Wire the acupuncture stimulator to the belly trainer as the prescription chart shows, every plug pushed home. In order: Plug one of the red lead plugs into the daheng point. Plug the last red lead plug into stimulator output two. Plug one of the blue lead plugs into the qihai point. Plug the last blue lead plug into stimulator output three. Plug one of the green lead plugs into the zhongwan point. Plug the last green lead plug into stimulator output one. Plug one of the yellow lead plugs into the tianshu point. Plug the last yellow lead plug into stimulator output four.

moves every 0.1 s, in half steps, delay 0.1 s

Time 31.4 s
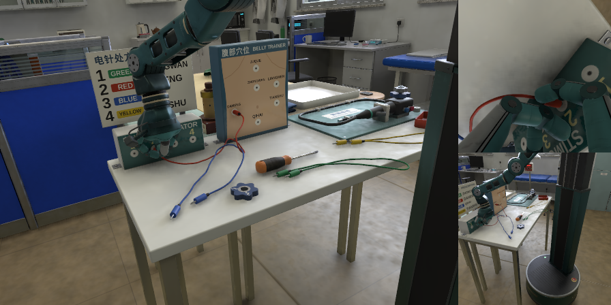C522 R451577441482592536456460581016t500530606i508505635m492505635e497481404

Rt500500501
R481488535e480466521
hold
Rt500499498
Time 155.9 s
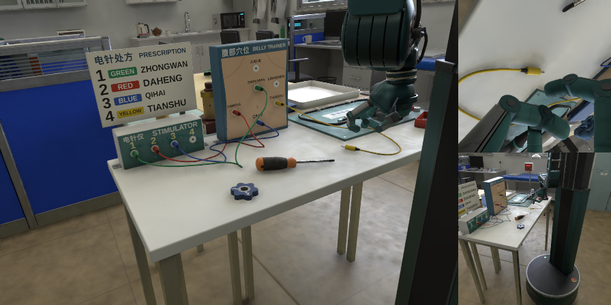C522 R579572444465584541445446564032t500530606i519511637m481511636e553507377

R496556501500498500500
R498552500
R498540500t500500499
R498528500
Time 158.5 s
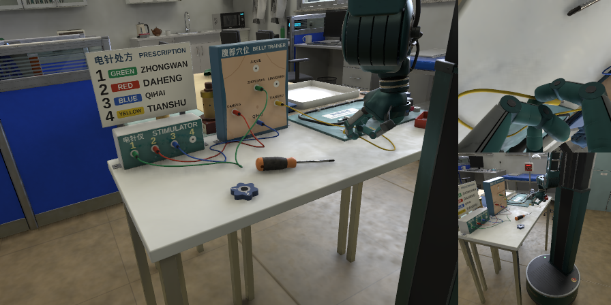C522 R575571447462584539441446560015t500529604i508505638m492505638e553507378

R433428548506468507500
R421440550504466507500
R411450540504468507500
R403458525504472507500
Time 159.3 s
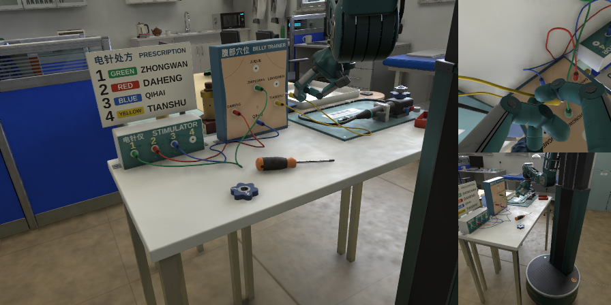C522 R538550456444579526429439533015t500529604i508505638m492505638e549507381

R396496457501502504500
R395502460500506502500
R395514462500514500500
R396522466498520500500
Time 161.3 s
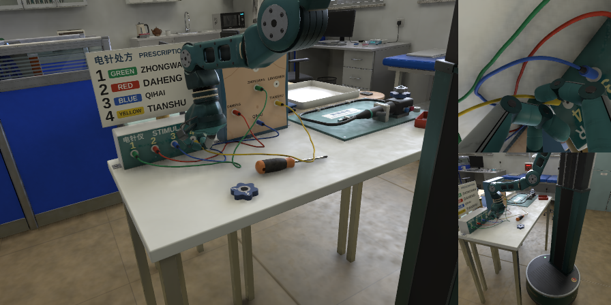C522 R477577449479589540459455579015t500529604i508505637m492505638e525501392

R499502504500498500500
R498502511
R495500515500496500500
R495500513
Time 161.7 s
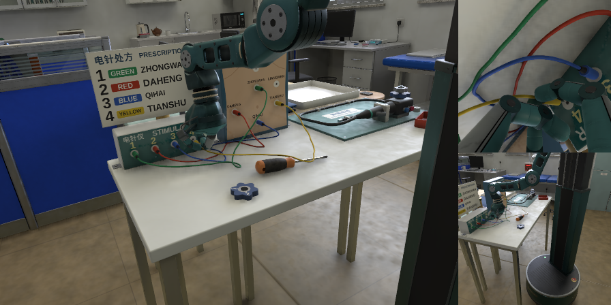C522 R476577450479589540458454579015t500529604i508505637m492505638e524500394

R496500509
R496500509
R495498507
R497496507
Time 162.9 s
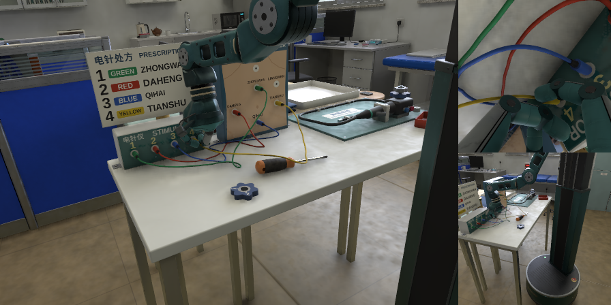C522 R475576453478589539457455578015t500529606i508505637m492505638e522498397

R491496516t500499498
R486496521
R484494528
R481492533
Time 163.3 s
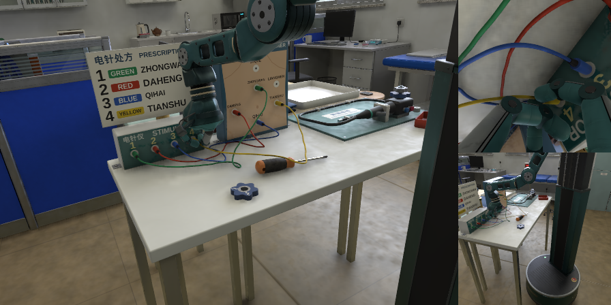C522 R475576454479590539457456579015t500529605i508505637m492505637e521497398

R478492540
R476492542
R476490542505502503500t500501501
R486494528t500501502
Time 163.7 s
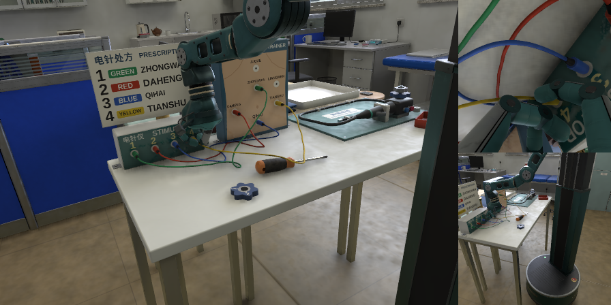C522 R474576455479590538457457579015t500529604i508504636m492505636e519495401

R493494514
R497496507
Rt500500498
hold
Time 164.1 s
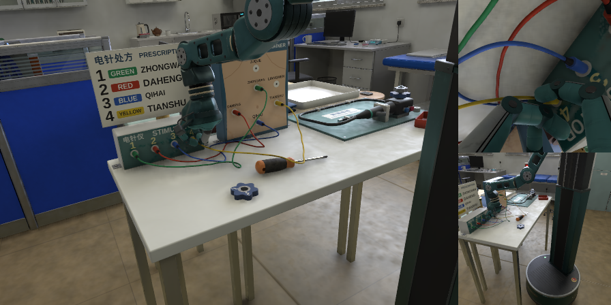C522 R474576455479589540458455579016t500530606i508505637m492505637e520497399

hold
R495496507t500476524i500500499m500500499
Rt500460531i506503499m494503499
R497484505502500502500t500458526i512507499m488507499
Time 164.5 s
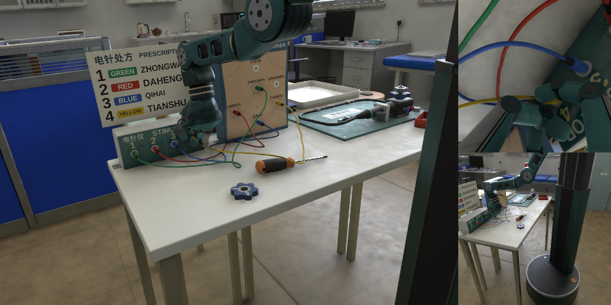C522 R474576455479589540458455579009t500519617i509505637m491505637e520497399

R500468500507500503500t500465514i513508499m487508499
R513456477511500506500t500474507i511506499m491505499
R532456448514500507500t500488502i503502500m498501500
R550462432514504507500t500499500i499499501
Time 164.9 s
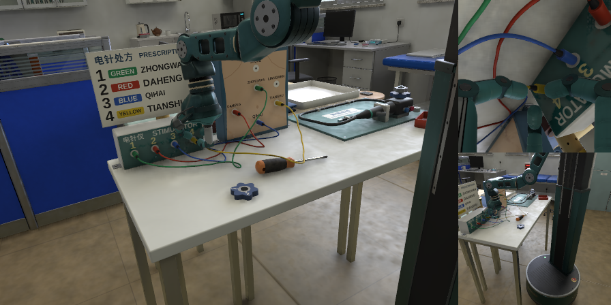C522 R475569453476587544459450576033t500475638i522513636m479512636e528503389

R567474430511506506500t500504499i497498501m502499501
R578482436507510503500
R582486445502514502500
R585492450498516500500
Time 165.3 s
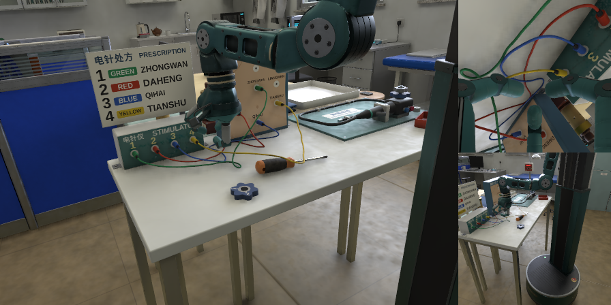C522 R489564439476582551465443574028t500478637i519511637m480511637e543507373

R589498456498516498500
R588508462498516498500
R586518471496516499500
R573524480495514497500
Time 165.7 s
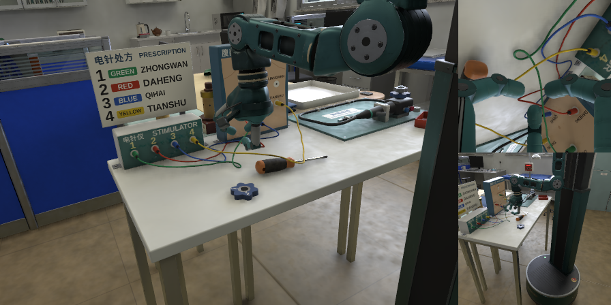C522 R507564431482584552473445579028t500478637i519511637m481511637e553507360

R553522490497510497500
R530514495
hold
R500500500500500500500
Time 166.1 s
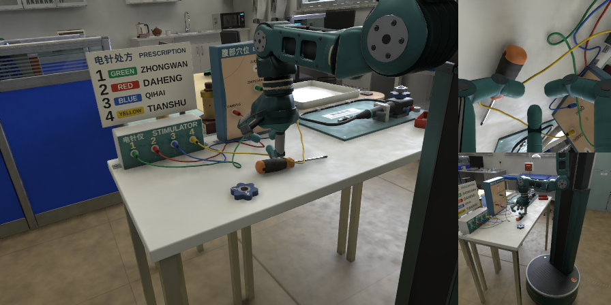C522 R517568428486585551477447582028t500478637i519511637m481511637e554506356

hold
Rt500506505
Rt500508508
Rt500514501
Rt500522488
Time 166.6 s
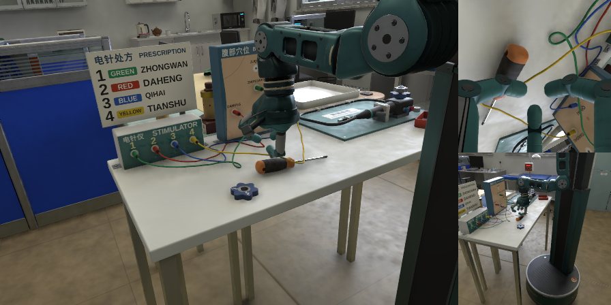C522 R517568428486585551477447582025t500482641i519511637m481511637e554506356

Rt500522487
Rt500520486
Rt500518484
Rt500516483
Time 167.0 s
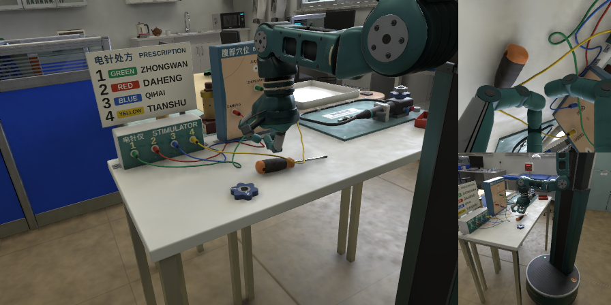C522 R517568428486585551477447582018t500507629i519511637m481511637e554506356

Rt500515484
Rt500511488
hold
hold
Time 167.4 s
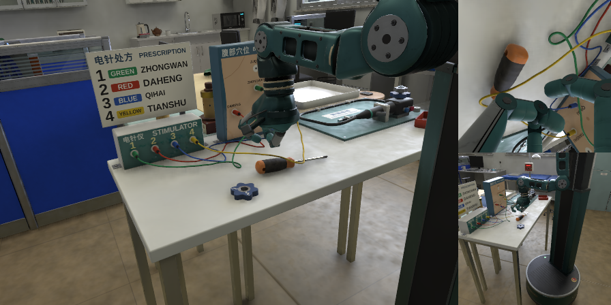C522 R517568428486585551477447582031t500528608i519511637m481511637e554506356

R502512500491498498500
R503526497485496495500
R505532495480494494500
R505532495480494494500
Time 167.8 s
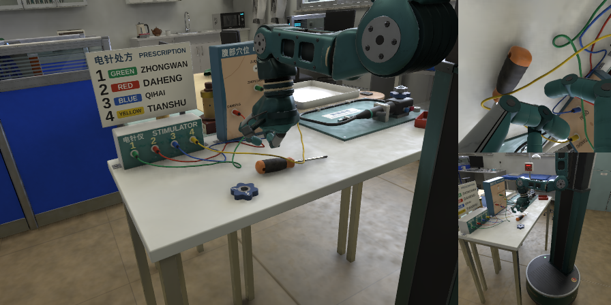C522 R518571428487588545475453585033t500529606i519511637m481511637e552507360

R505530495483494496500
R503526495487496497500
R503520493491498496500
R501516496493500497500
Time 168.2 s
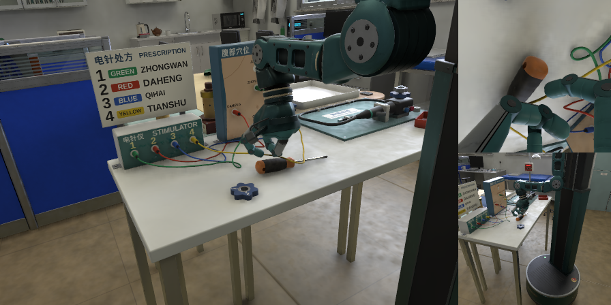C522 R518577427488593534470464588032t500529606i519511637m481511637e549507364

R501510496
hold
hold
hold
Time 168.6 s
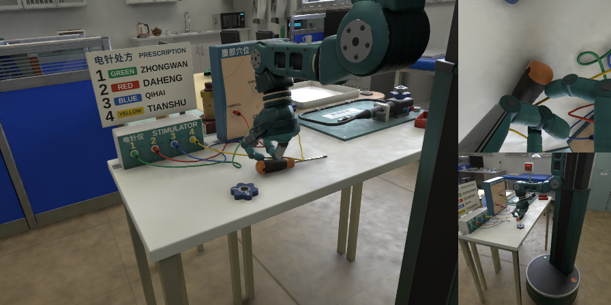C522 R519578426489594533470466589033t500530606i519511637m481511636e549507365

R501502496501498496500
R502500491502496491500
R505500487501496494500
R508498482500496498500t500500499
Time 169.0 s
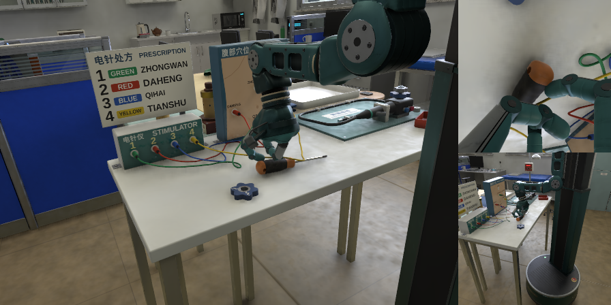C522 R519578425492594533467466588032t500529606i519511636m481511636e549507364

R510498479500494500500
R509500477500492500500
R509500477500494500500t500500501
R508500482500494500500
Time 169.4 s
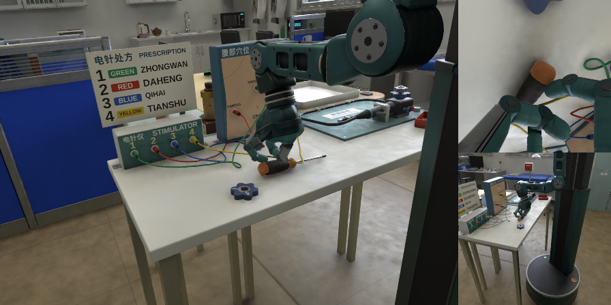C522 R521578421490594533463466586032t500529606i519511636m481511636e552507360

R504502489
R501502496
Rt500500499
Rt500500498
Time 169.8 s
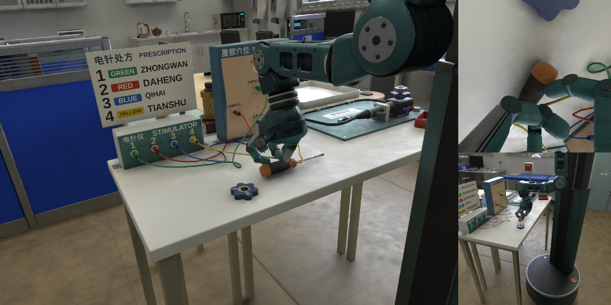C522 R521577420490594533462466586032t500529606i519511636m481511636e552507359

R500502498
R502502491
R507504486
R508506482t500500502
R508506482
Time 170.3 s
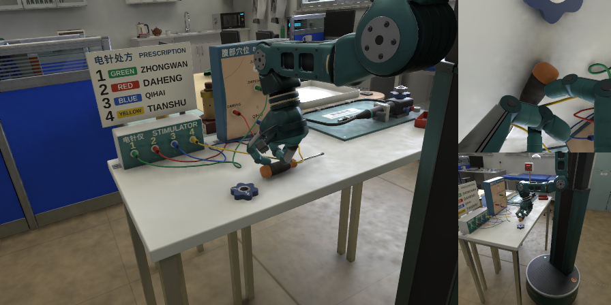C522 R522578418490594533461466586033t500529605i519511636m481511636e554507357

R507506484
R506506489
Rt500500499
R502504498t500500498
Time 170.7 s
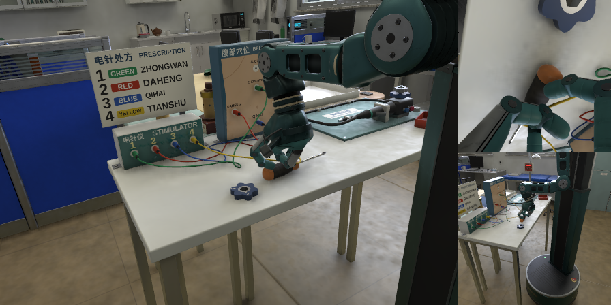C522 R523579415490594533462466586032t500529607i518510635m481511637e555506355

hold
Rt500499500
R500500500t500500501
Rt500500502
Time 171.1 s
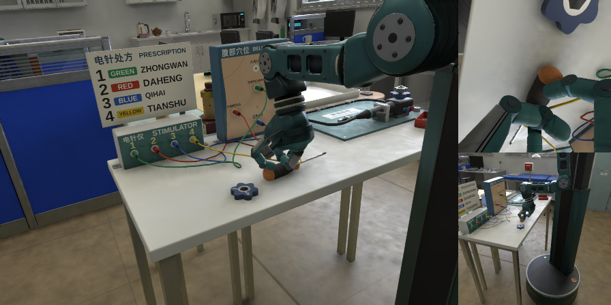C522 R523579415490594533462466586031t500529605i518510635m481511637e555506355

hold
hold
hold
Rt500500498
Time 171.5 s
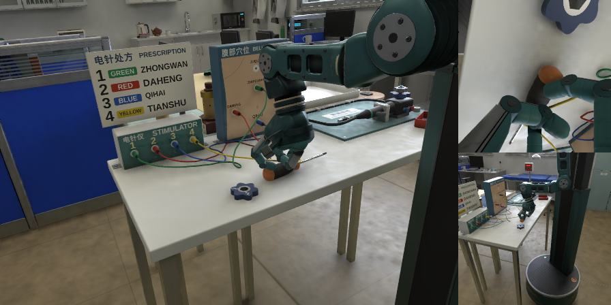C522 R523579414490594533462466586032t500529607i518510635m481511637e555506355

R500500502
R500498502
R500496500
R500496500
R500496500t500500501
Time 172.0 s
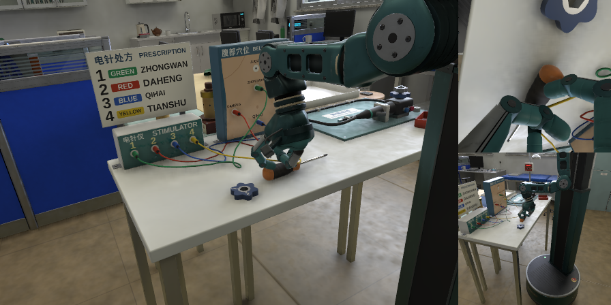C522 R524578415490594533462466586032t500529605i519511636m481511637e555506354

R500490500
R498484500t500500501
R497476505t500500501
R495472507
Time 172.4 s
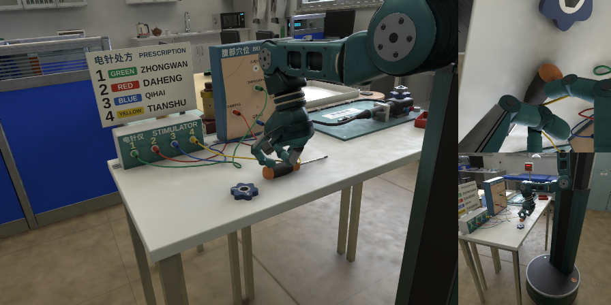C522 R523576415490594533462466586032t500529606i519511636m481511637e555506354

R497480507
Rt500500499
hold
R500500500
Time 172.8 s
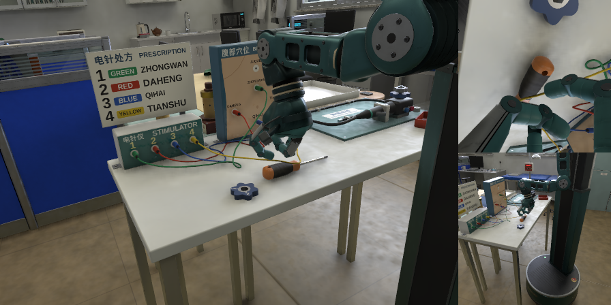C522 R523572416490594533462466586032t500529605i519511636m481511637e555506355

hold
Rt500500501
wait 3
R491480514504498507500t500477521i496498500m505497500
R480458529509496512500t500449530i501500500m500500499
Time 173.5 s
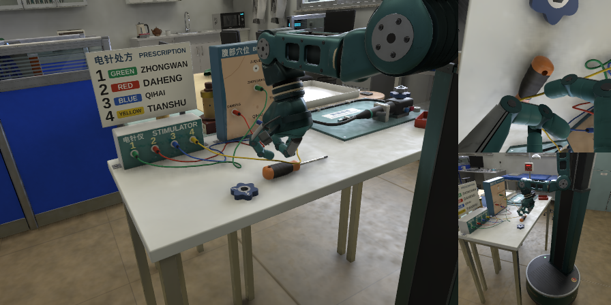C522 R522571417488593534462464585029t500526611i518511637m481511637e555506355

R469440546518494515500t500446526i506503500m495503500
R461432554523492513500m493504500
R460436552525492513500t500485502
R468450542521494510500
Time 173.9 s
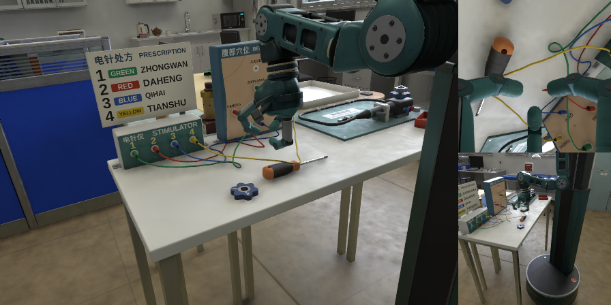C522 R515558427477586546462449577037t500473637i523513637m477513637e554507357

R483474524511496506500i501501500
R493490508
hold
hold
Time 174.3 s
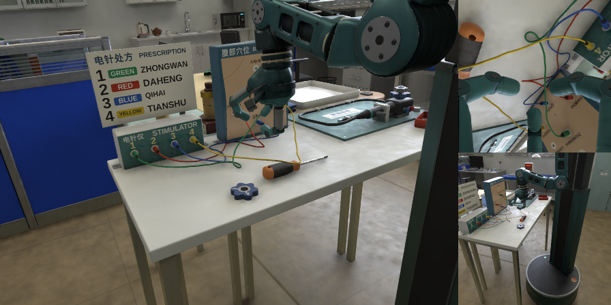C522 R512554430474583549462444574039t500472637i524514637m476514637e553507358

hold
hold
hold
hold
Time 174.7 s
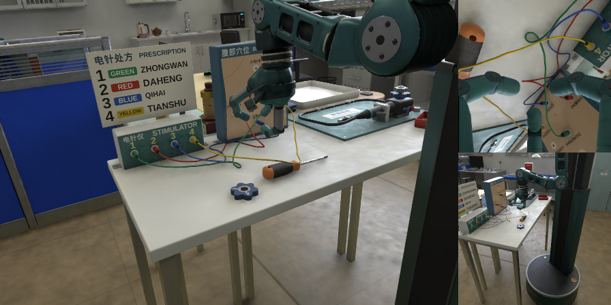C522 R512554430474583549462444574039t500472637i524514637m476514637e553507358

hold
hold
hold
hold
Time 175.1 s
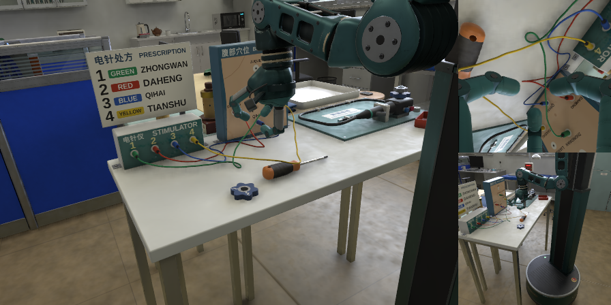C522 R512554430474583549462444574039t500472637i524514637m476514637e553507358

done
